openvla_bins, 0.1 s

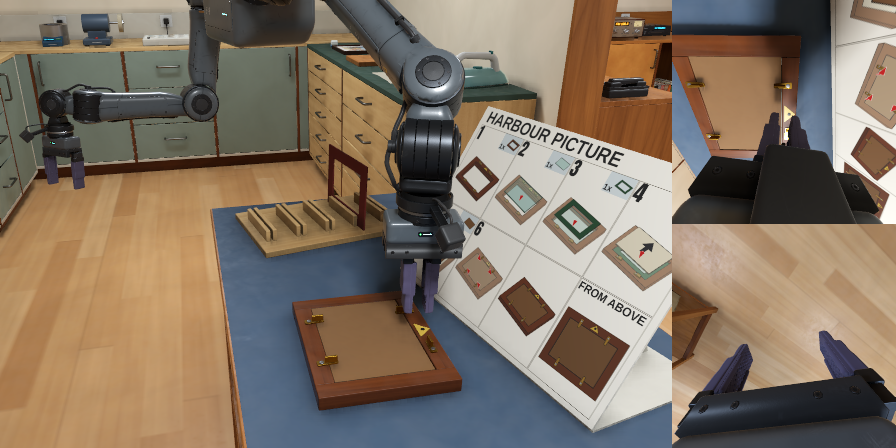R -725 -113 1613, -2 96 29, -88 -16 46, 94. L 108 101 797, -1 92 40, 100 -1 3, 16. Base. Camera 1319, 0 -92 -39

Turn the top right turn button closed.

128 128 128 128 128 128 255 129 128 127 127 119 123 44 128 128 128
